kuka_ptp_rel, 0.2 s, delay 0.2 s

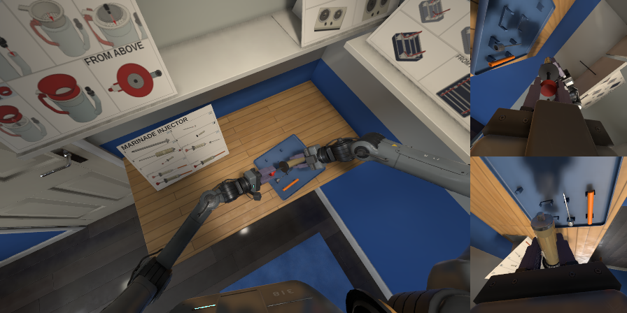R joints 69 72 -106 100 -32 15 7, 426 -316 148, 16 56 -81, -92 -21 -33, 32. L joints 5 6 -44 87 -30 -3 124, 387 -193 171, 30 -93 -19, 51 -1 86, 31. Torso joints 786. Base. Head -9 69. Camera 215 -8 873, 36 -5 -93, -15 -99 0

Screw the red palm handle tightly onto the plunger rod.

R: PTP_REL {A1 0.33, A2 -0.56, A3 -0.02, A4 -0.54, A5 -0.96, A6 0.35, A7 0.21}
R: GRIP(0.0)
L: PTP_REL {A1 1.36, A2 1.20, A3 -2.05, A4 0.17, A5 1.42, A6 0.53, A7 -4.79}
L: GRIP(0.0)
